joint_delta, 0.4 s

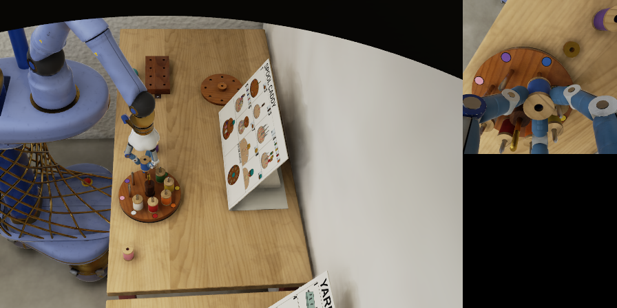R joints 44 23 4 116 -3 41 -49, 366 -263 115, 0 0 -100, 98 19 0, 26, tips 0 -22 146, 17 10 146, -18 10 146. Torso joints 534. Base. Camera 464 -1356 1512, 10 62 -78, 100 -6 7

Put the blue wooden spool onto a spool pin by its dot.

R495549495512494438505485t500511496i486492493m514492493
